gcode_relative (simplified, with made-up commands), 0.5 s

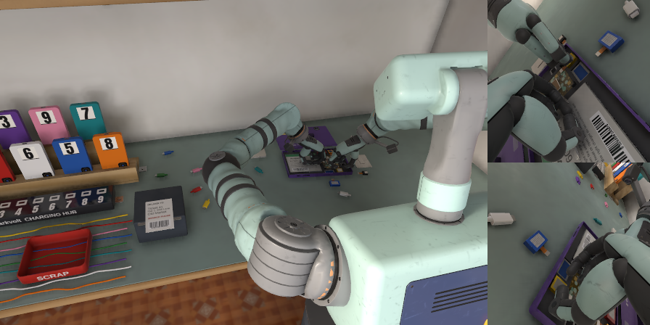R 525 -100 17, 1 7 -100, 14 99 7, 8, tips 14 25 91, 15 54 91, 6 36 61. L 575 -29 1, 0 -1 -100, 13 99 -1, 0, tips 15 -34 86, 17 -46 87, 5 -37 61. Base. Camera -176 375 683, 75 -18 -63, -23 -97 1

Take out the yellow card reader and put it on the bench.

T1 G91 G1 X-0.5 Y-0.7 Z-9.4 A-0.5 B-0.1 C0.0 S8.7
T1 M100 (middle) -1.0 -0.1 1.6
T2 G91 G1 X0.0 Y0.0 Z0.0 A0.0 B0.0 C0.0 S1.9
